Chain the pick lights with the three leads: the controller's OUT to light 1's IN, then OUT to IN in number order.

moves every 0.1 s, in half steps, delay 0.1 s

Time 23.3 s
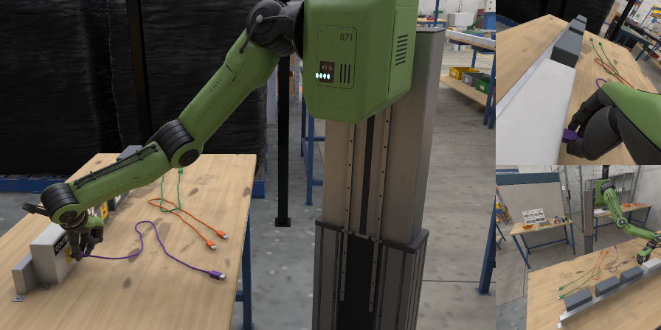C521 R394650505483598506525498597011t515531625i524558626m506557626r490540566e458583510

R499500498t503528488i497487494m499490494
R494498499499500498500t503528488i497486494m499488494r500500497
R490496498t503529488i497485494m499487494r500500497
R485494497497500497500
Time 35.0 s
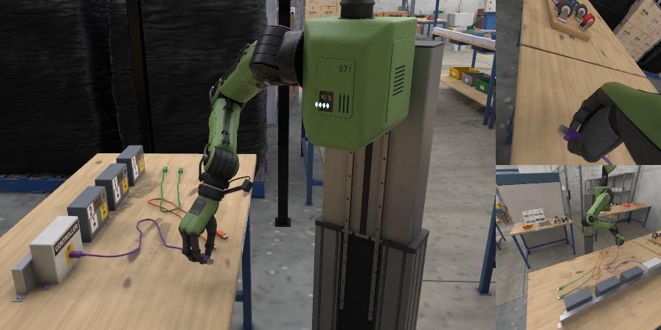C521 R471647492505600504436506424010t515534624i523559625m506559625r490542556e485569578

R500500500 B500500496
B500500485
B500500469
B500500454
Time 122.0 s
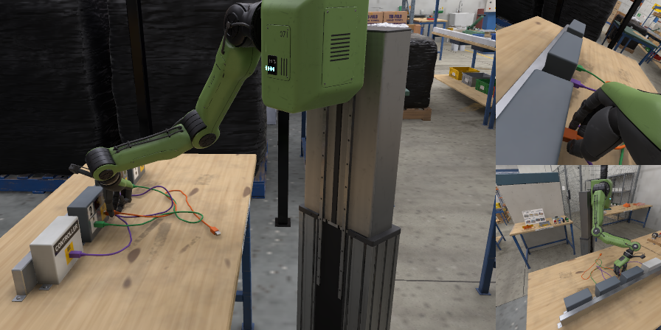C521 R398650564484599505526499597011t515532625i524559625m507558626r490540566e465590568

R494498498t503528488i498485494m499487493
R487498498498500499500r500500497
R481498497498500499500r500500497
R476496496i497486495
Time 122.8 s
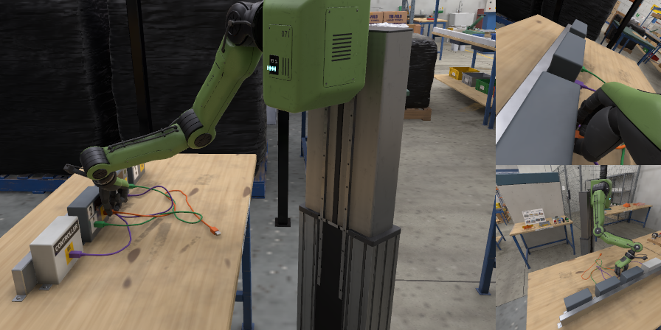C521 R396650564487599505526499596008t512536623i524559626m506559625r490540559e461589565

R458494491
R453494491495498504500
R453494491r500501499
hold
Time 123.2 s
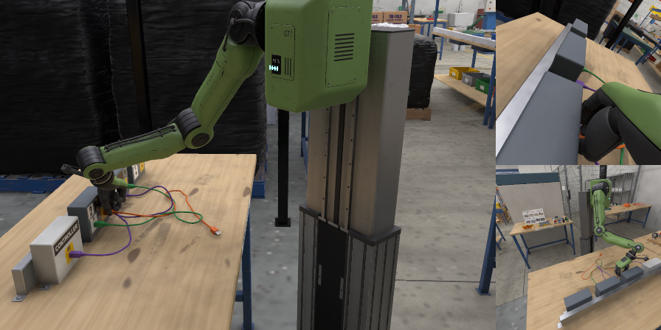C521 R395650564490599504527499596008t511537623i523560626m505559625r490541557e459588563

hold
R470496494498496511500t507524490r500501499
R483498496
R496500499499496509500
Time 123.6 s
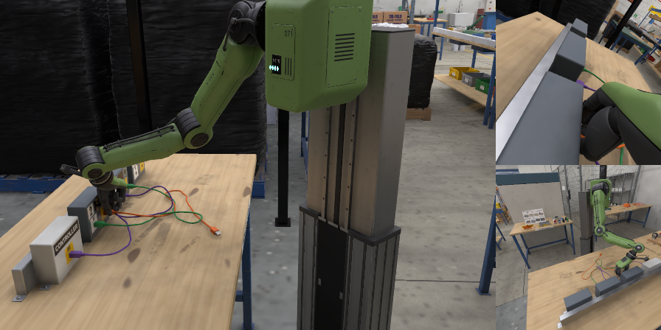C521 R395650564489599504527499596008t511537623i523560626m505560626r490542557e459589563

R503502502500496507500
R506502502501498506500
R507502500
Rt504517493i498490496m499491495r500499502
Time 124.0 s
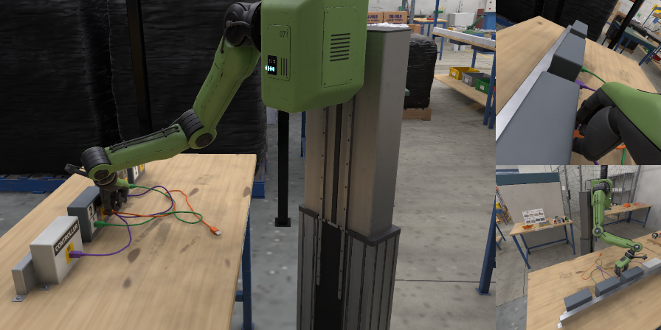C521 R396650564484599505526499597008t513536623i524559626m506559625r490543556e463589567

R502502501t502501499i499502499m500503499r500498506
R502500501t502489501i500510500m500511500r500498506
R503496499t502488501i500512500m500513501r500499506
R506480499502500501500t502487501r500499505
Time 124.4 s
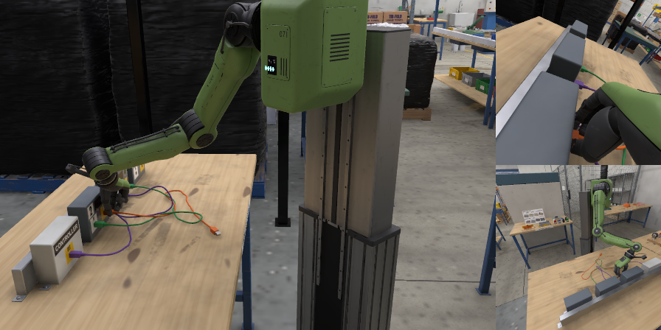C521 R396650564484599505526499597018t515531624i523564625m506564625r490541561e463589567

R514464497503498502500t500494500i500504500m500504500
R536458497505494503500t500499500
R557460497506490506500m500499500
R563472496502476504500i500499500
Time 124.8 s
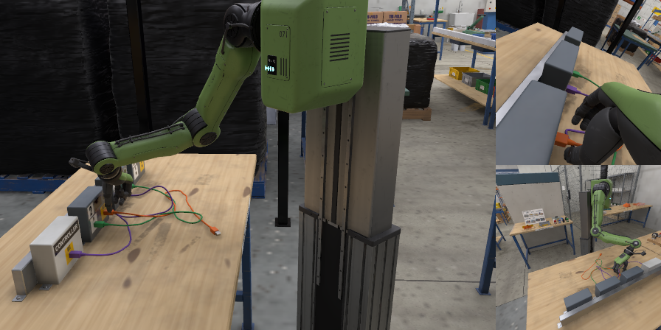C521 R400644564482598507524497597034t515522624i524571625m506571625r490540566e466589571

R555488496498460496500
R543502493498448489500
R534508489496448488500
R519506489498466492500
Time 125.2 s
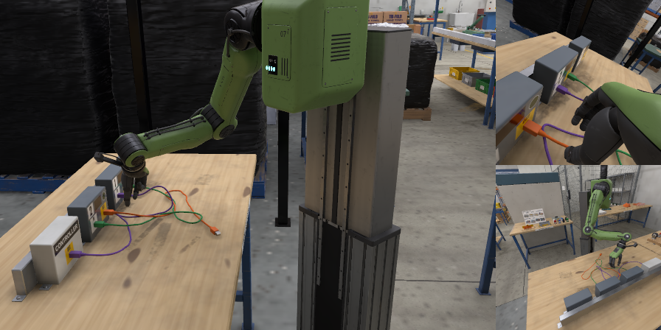C521 R412641563482598502497497600032t515523624i524570625m506570625r490540566e477587583

hold
hold
hold
hold
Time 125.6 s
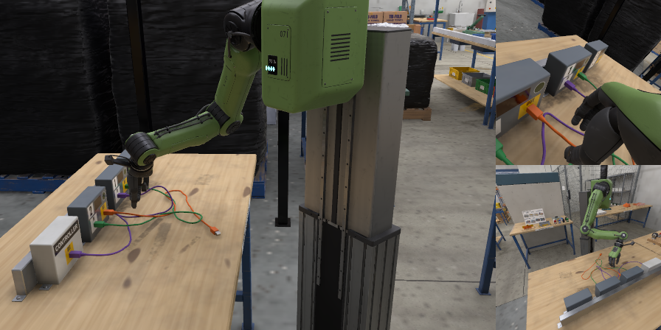C521 R414641561486599499482498598032t515523624i524570625m506570625r490540566e480586586

R502500501
B500500495
B500500482
B500500466
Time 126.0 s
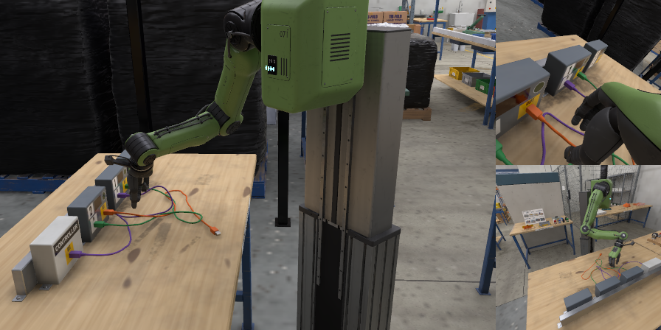C521 R415641563486599499483498599032t515523624i524570625m506570625r490540566e482586587

B500500460
B500500467
B500500484
R499500497
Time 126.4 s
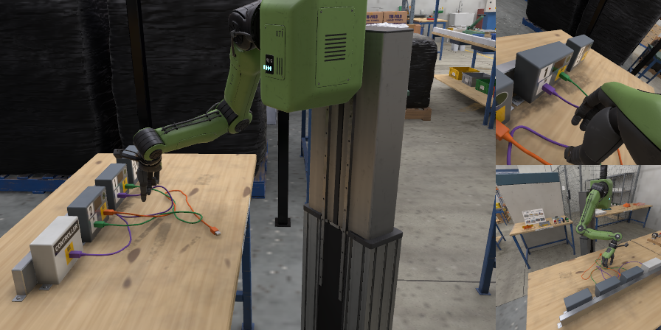C521 R420641575486599501492498600032t515523624i524570625m506570625r490540566e488586592

hold
hold
hold
hold
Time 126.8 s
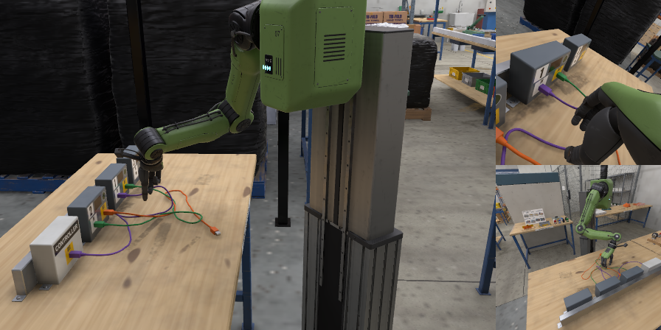C521 R420641575486599501493498600032t515523624i524570625m506570625r490540566e488586592

R515506492498476495500
R529512483497454489500
R537512481498444487500
R537512481497442489500
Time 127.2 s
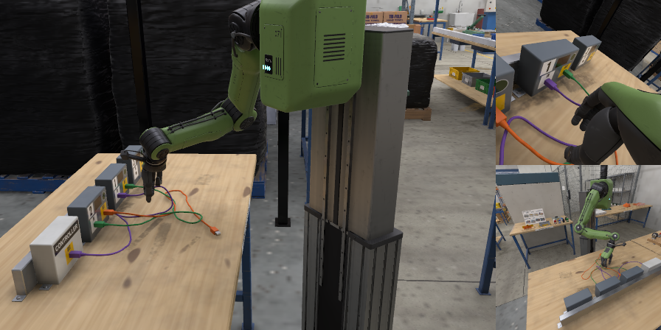C521 R424643573492600497471501596032t515523624i524570625m506570625r490540566e494583597

R538514479497442489500
R539514477497444489500
R542512476498444490500
R542508476498442490500
